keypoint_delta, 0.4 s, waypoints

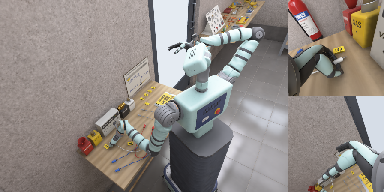R 118 595 1061, -92 23 -32, -29 16 94, 81, tips 13 -10 103, 18 89 104, 3 90 105. L -384 1188 779, -39 90 18, 43 0 90, 7, tips 15 -25 90, 15 -52 91, 5 -36 62. Base. Camera 1186, -8 67 73, 99 11 0

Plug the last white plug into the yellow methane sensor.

R500500500499500500499500500 L500502500497499494503499506t500496500i501508500m500500500 B500500500
